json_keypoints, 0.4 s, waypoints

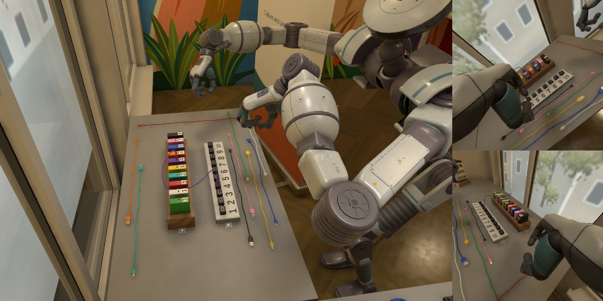R 693 -387 145, -19 33 -92, 81 58 5, 10, tips 24 37 133, 26 80 135, 9 54 93. L 570 13 228, 1 -1 -100, -98 18 -1, 5, tips 24 -40 134, 27 -77 136, 8 -54 93. Base. Camera 811 942 880, -12 -78 -61, -99 15 0
{"right": {"points": [715.2, -427.1, 255.8, 680.9, -395.8, 144.2, 705.0, -378.6, 145.6], "thumb": [24.3, 36.7, 132.9], "index": [26.0, 79.6, 135.1], "middle": [8.7, 53.9, 92.9]}, "left": {"points": [568.8, 13.9, 347.9, 558.0, 15.5, 227.7, 582.3, 11.1, 228.0], "thumb": [24.2, -40.4, 133.5], "index": [26.9, -76.7, 135.6], "middle": [8.5, -54.4, 92.9]}, "base": [0.0, 0.0, 0.000]}

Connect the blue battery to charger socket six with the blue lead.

{"right": {"points": [715.3, -427.2, 255.6, 680.9, -396.0, 144.0, 705.1, -378.8, 145.3], "thumb": [24.3, 36.7, 132.8], "index": [25.9, 79.4, 135.1], "middle": [8.7, 54.0, 93.0]}, "left": {"points": [544.7, 73.1, 195.5, 533.5, 72.9, 75.4, 558.2, 73.1, 75.6], "thumb": [24.5, -40.1, 133.8], "index": [26.9, -76.6, 135.6], "middle": [8.5, -54.5, 93.1]}, "base": [0.0, -0.1, 0.000]}
